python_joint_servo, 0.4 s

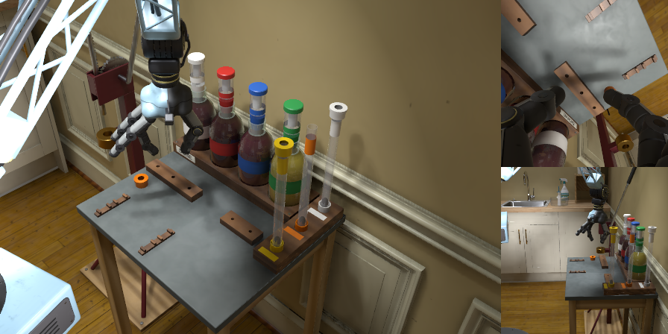R joints 17 42 32 110 -32 38 -92, 669 91 184, -2 3 -100, -60 80 4, 50, tips 0 -38 176, 30 124 157, 0 36 178, -30 125 157. Torso joints 556. Camera -108 -548 935, 68 37 -63, 49 -87 1
arm.servo_j([0.303, 0.734, 0.565, 1.924, -0.560, 0.663, -1.608])
arm.gripper.move(0.050)
arm.move_thumb(0.000, -0.038, 0.176)
arm.move_index(0.030, 0.124, 0.157)
arm.move_middle(0.000, 0.036, 0.178)
arm.move_ring(-0.030, 0.125, 0.157)
torso.move(0.556)

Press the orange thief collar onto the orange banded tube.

arm.servo_j([0.065, 0.853, 0.431, 1.853, -0.558, 0.556, -1.284])
arm.gripper.move(0.051)
arm.move_index(0.030, 0.124, 0.158)
arm.move_ring(-0.030, 0.124, 0.157)
